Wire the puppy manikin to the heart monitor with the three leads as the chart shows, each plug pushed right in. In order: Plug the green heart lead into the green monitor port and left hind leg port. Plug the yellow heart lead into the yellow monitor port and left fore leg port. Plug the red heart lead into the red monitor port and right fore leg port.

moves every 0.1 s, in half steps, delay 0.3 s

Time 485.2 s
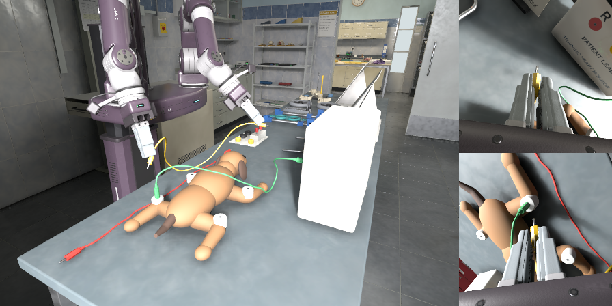C521 R452567417531593481447534578011e422453460 L525559461567573488505480402010e472472516

R546516547535496484500 L545514433507534485500
R539522544535498486500 L541518440509534483500
R530530536535504486500 L535522452511532484500
R521534528534506490500 L529524463511532486500
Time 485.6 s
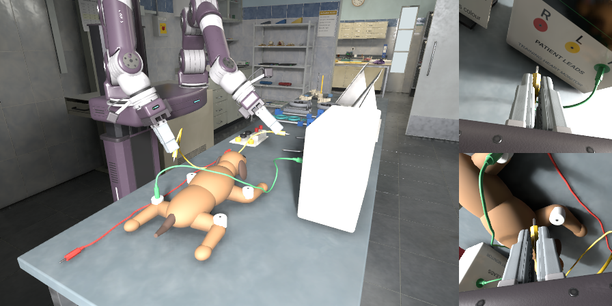C521 R463568427545589503448523582011e426455453 L537560443570567473479483404010e478481509

R513534519530508493500 L520522477510526488500
R506528511521508496500 L512518488510518492500
R501520506511504496500 L509510494505510497500
R499512504 L509502498
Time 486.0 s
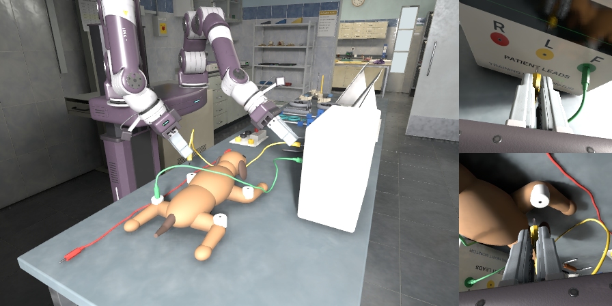C521 R470575434552582524452506587011e431463441 L544565433569562463457495410010e482488505

hold
L502500502500500500500
hold
hold
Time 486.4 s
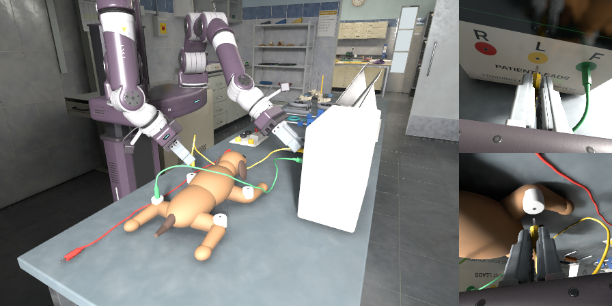C521 R470579434555578528454500589011e431467437 L546567431568562461451499413010e483490505

R498500502
R495504503500500502500 L502498502
R495508505497500504500 L504498499500498498500
R495508505 L507498497
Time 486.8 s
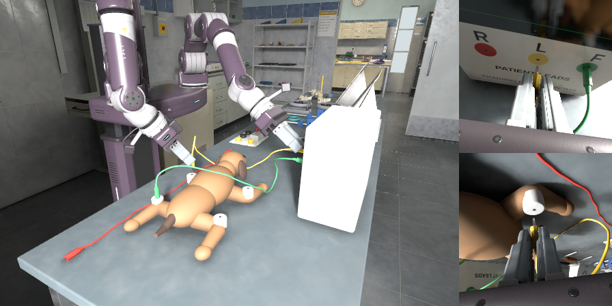C521 R470579434555579528454500589011e431467437 L546567431568562461451500413010e484490504

R497508504 L509498498
R498510502 L511498498
R499512504 L511496496498500500500
R499516504 L513496494
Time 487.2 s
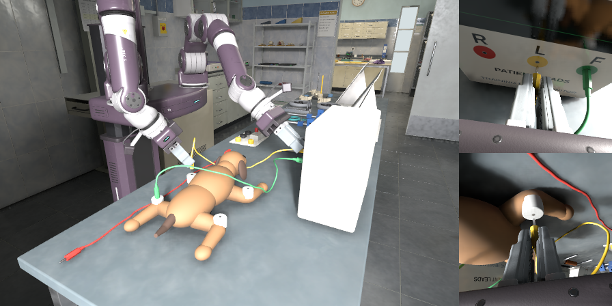C521 R469581435554580527454500589011e431468437 L548567430569561462452500412010e484491503

R499520504 L518496493
R500524502 L522498490
R500524502 L523498488
R500522502 L522498490
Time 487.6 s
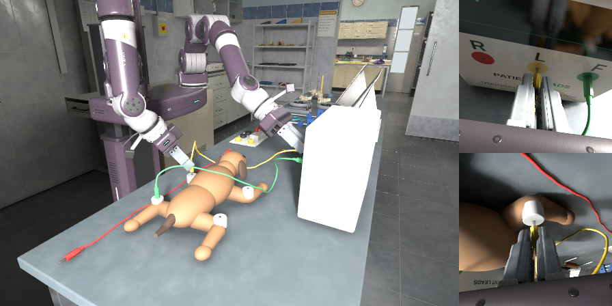C521 R469584435554579527454501589011e432471435 L550567429569561462452500412010e486493502

R500514502 L516498493
R499506504 L506498499
R501500504 L500498502
R501498504 L497498504
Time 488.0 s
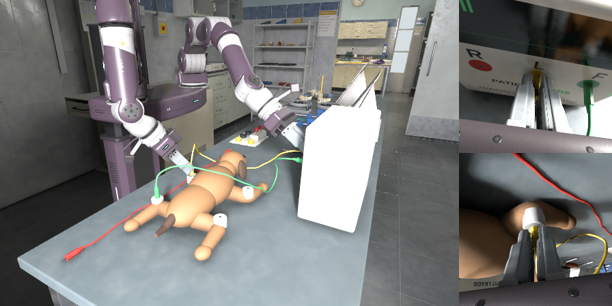C521 R469585435556578527454501589011e432473433 L552567428569562462451500413010e487494502

R499498504500500502500
hold
hold
hold
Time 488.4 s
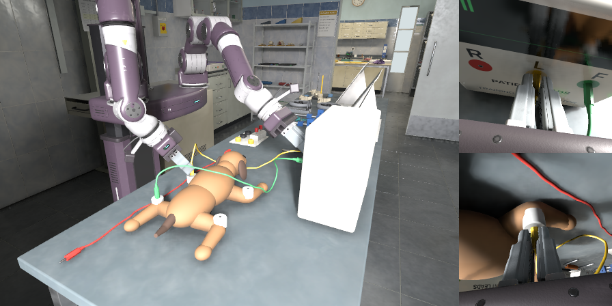C521 R469585435553580528454500589011e432472434 L552567428569561462452500412010e486493502

hold
L497496504
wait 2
R499498504500500500511 L495496503500500500512
hold
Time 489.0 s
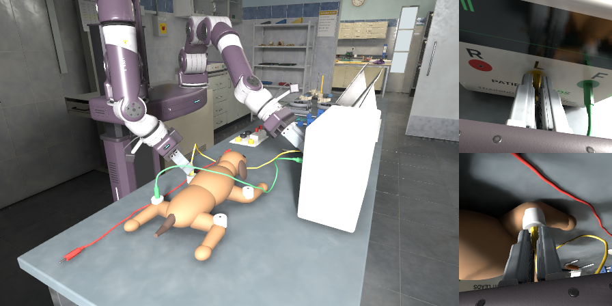C521 R469585435554580527454500589011e432472434 L552567428569561462452500412010e486493502

hold
L499498504
R492488499 L492492509
R481472492 L477478516
R472464489493498503500 L463468526498492502500
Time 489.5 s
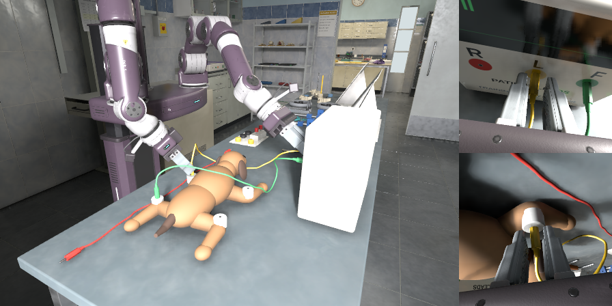C521 R469585435554580527454500589022e432472434 L551567428569561462452500412022e486493502

R470464484480494509500 L456468531493478505500
R471470480471492515508 L453476536490468508508
R472474475468492517500 L449488544490464510500
R471478470468492517500 L444498551492462511500
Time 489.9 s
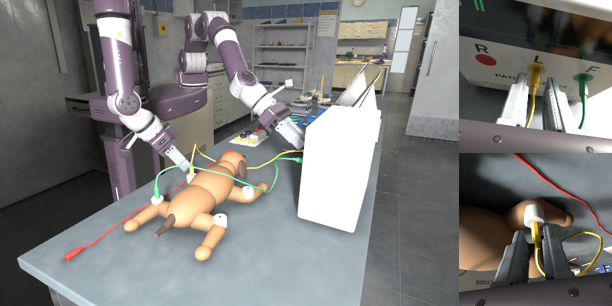C521 R465580433552582525453503588022e428465438 L546562432570561464455498411022e481486505

R468482466468492519500 L437504556496462509500
R466486461468492521500 L430510562500462510500
R465488457468494521500 L427518566502460509500
R464492453469494523500 L426526572505460507500
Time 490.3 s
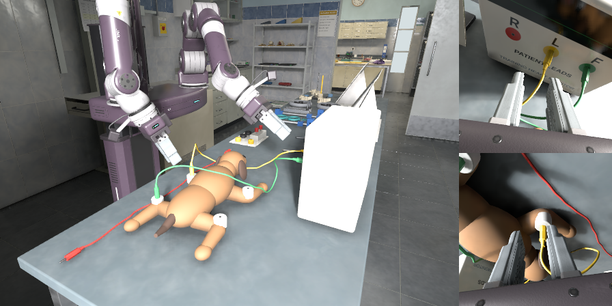C521 R459575427541591508447516583030e426458448 L535560440574564477479489403030e474482506

R463494448471494525500 L423532575507460505500
R463498445471494525500 L423536575509460504500
R462502442473494526500 L425538576509460504500
R460506440475494528500 L431538575512460502500
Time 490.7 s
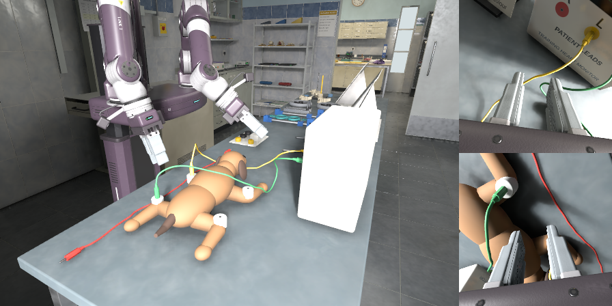C521 R451574417527596490440525576030e426455451 L520564454573568498507490401030e466480506

R461508438474496530500 L436540574513462498500
R462512438474494530500 L441540568513462496500
R464514441476494530500 L448536564511462496500
R466516443478494533500 L454532561511460496500
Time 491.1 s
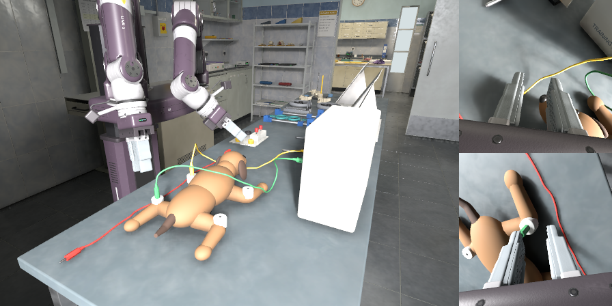C521 R443575405509596473432526568030e429456446 L504572469570568523534496406030e460485503

R467516445478492533500 L459530556509460496500
R469516446478490533500e526538458 L467528549509460496500
R473516450480490531500e526542458 L474524542507460495500
R475516457480490531500e525544462 L481522535505460495500
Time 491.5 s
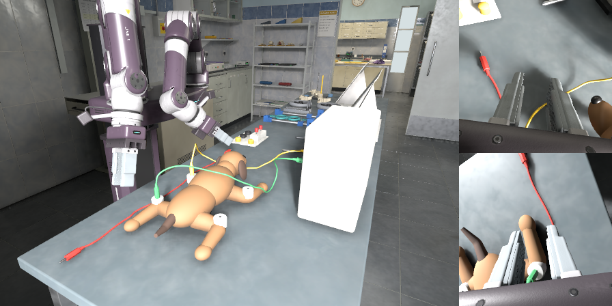C521 R435579392490590459423520561030e433462437 L494580482563563546558501419030e457492499

R479516462482488531500 L486518532503462494500
R483512470484488530500 L489512526503466496500
R487510481485490524500 L492508519500472498500
R492508488491494515500 L497506514500482498500
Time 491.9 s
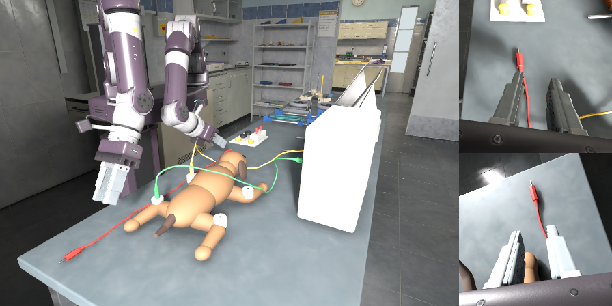C521 R429583381475580446416509553030e438470430 L489585489549559564579501439030e459499496

R493506493495496507500 L501506514500492500500
R495504495 L504504511
hold
L499500504
